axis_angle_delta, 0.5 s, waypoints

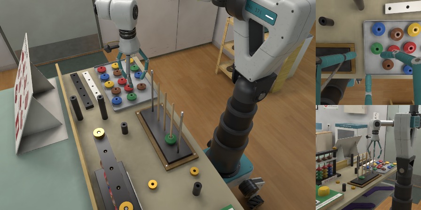R 378 -269 141, -1 0 -100, -50 -87 0, 62, tips 0 -38 199, 32 19 200, -32 19 200. Base. Camera 607 465 765, -30 -63 -71, -91 42 0

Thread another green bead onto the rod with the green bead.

position: 0.5 -3.1 -8.2; rotation: -0.30 -0.95 -0.02 0.5; gripper: 6.3; thumb: 0.0 0.0 0.0; index: 0.1 0.0 0.0; middle: 0.0 0.0 0.0
base: 0.0 0.0 0.0
